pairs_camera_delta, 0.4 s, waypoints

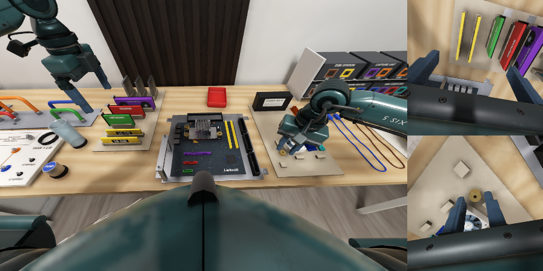R 282 46 465, 0 64 77, -88 -36 30, 30. L -318 -119 408, 0 64 76, -3 -76 64, 110. Base. Head 0 50. Camera 427, 0 -64 -77

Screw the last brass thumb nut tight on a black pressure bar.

R: position x=-1 y=+13 z=+16 | L: position x=+0 y=+0 z=+0 | base forward=+0 left=+0 turn_left=+0.0
